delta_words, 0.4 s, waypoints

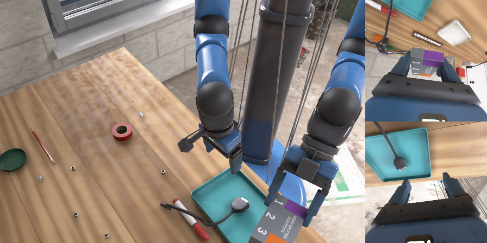R 95 712 526, 16 98 8, -63 3 78, 80. L 205 635 338, -38 74 -55, 83 1 -56, 70. Base. Camera 1683, -1 74 67, 100 1 0

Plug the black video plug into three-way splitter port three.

R left 3 up 1 away 3 tipaway 0 L left 3 up 3 away 4 tipaway 0 close 10 B506515516
